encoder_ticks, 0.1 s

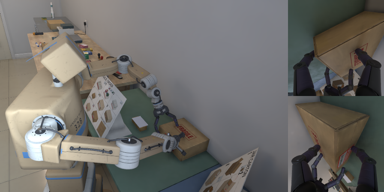R joints 88 10 -111 61 -16 7 -65, 602 15 884, 45 65 -61, -62 -27 -74, 84, tips 0 -51 146, 0 49 147. L joints 103 19 -113 77 -48 2 -23, 567 132 893, 39 -26 -88, 92 14 36, 104, tips 0 61 146, 0 -59 146. Torso joints 454. Base. Camera 302 -856 1684, 10 86 -50, 100 -8 5
3053,2162,780,2741,1864,2124,1313,84,0,-51,146,0,49,147,3220,2264,761,2920,1505,2075,1784,104,0,61,146,0,-59,146,454,0,0,2048

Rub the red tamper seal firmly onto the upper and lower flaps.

3043,2157,779,2729,1883,2118,1301,69,0,-51,146,0,40,148,3208,2249,754,2881,1494,2119,1775,89,0,37,147,0,-60,146,453,0,0,2048
